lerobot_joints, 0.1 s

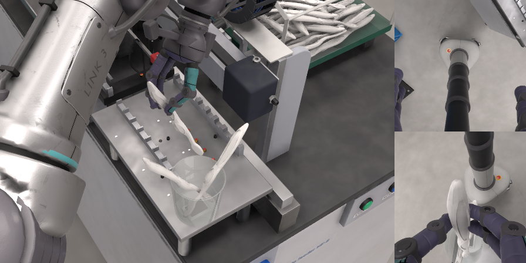R joints 116 5 -14 64 13 -93 -72, 325 -231 1142, -61 21 -77, 52 83 -19, 8, tips 0 -10 96, 8 8 97, -8 10 97. L joints 130 11 72 81 130 89 -27, 326 17 1295, 0 0 -100, 0 -100 0, 83, tips 0 50 96, 8 -49 97, -8 -49 97. Torso joints 523. Camera -145 -352 1657, 64 11 -76, 20 -98 3
{"right_j1.pos": 115.8, "right_j2.pos": 5.0, "right_j3.pos": -13.7, "right_j4.pos": 63.7, "right_j5.pos": 13.0, "right_j6.pos": -93.1, "right_j7.pos": -72.4, "right_grip.pos": 9, "right_thumb_x.pos": 0.0, "right_thumb_y.pos": -9.6, "right_thumb_z.pos": 95.9, "right_index_x.pos": 7.6, "right_index_y.pos": 8.3, "right_index_z.pos": 96.7, "right_middle_x.pos": -7.6, "right_middle_y.pos": 10.5, "right_middle_z.pos": 96.5, "left_j1.pos": 130.5, "left_j2.pos": 11.0, "left_j3.pos": 71.8, "left_j4.pos": 81.0, "left_j5.pos": 130.4, "left_j6.pos": 88.8, "left_j7.pos": -26.8, "left_grip.pos": 100, "left_thumb_x.pos": 0.0, "left_thumb_y.pos": 50.0, "left_thumb_z.pos": 96.0, "left_index_x.pos": 7.6, "left_index_y.pos": -49.3, "left_index_z.pos": 96.7, "left_middle_x.pos": -7.6, "left_middle_y.pos": -49.3, "left_middle_z.pos": 96.7, "t1.pos": 523.2}

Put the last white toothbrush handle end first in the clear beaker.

{"right_j1.pos": 114.7, "right_j2.pos": 5.2, "right_j3.pos": -13.5, "right_j4.pos": 63.0, "right_j5.pos": 13.2, "right_j6.pos": -93.0, "right_j7.pos": -72.2, "right_grip.pos": 0, "right_thumb_x.pos": 0.0, "right_thumb_y.pos": 4.1, "right_thumb_z.pos": 89.7, "right_index_x.pos": 7.6, "right_index_y.pos": -2.1, "right_index_z.pos": 91.5, "right_middle_x.pos": -7.6, "right_middle_y.pos": -1.5, "right_middle_z.pos": 91.7, "left_j1.pos": 130.5, "left_j2.pos": 10.9, "left_j3.pos": 71.8, "left_j4.pos": 81.0, "left_j5.pos": 130.4, "left_j6.pos": 88.8, "left_j7.pos": -26.8, "left_grip.pos": 100, "left_thumb_x.pos": 0.0, "left_thumb_y.pos": 50.0, "left_thumb_z.pos": 96.0, "left_index_x.pos": 7.6, "left_index_y.pos": -49.3, "left_index_z.pos": 96.7, "left_middle_x.pos": -7.6, "left_middle_y.pos": -49.3, "left_middle_z.pos": 96.7, "t1.pos": 523.2}
